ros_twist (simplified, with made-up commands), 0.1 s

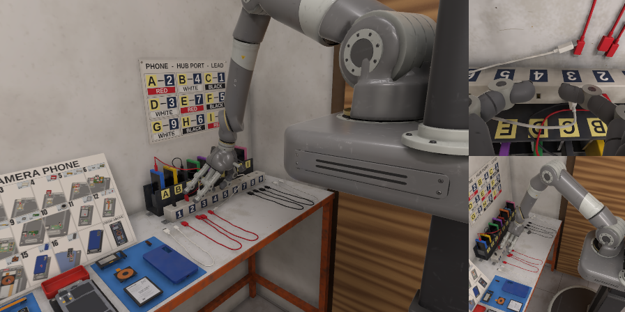R 658 -135 853, 29 5 -96, 0 100 6, 27, tips 0 -26 158, 30 125 157, 0 24 160, -30 125 157. Base. Camera -108 535 1267, 68 -68 -27, -72 -70 -4

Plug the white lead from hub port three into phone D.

twist: {linear: {x: 0.012, y: -0.007, z: -0.004}, angular: {x: -0.05, y: -0.04, z: -0.01}}
gripper: {position: 0.027}
thumb: {thumb_x: 0.000, thumb_y: 0.000, thumb_z: 0.000}
index: {index_x: 0.000, index_y: 0.000, index_z: 0.000}
middle: {middle_x: 0.000, middle_y: 0.000, middle_z: 0.000}
ring: {ring_x: 0.000, ring_y: 0.000, ring_z: 0.000}
cmd_vel: {linear: {x: 0.000, y: 0.000}, angular: {z: 0.00}}
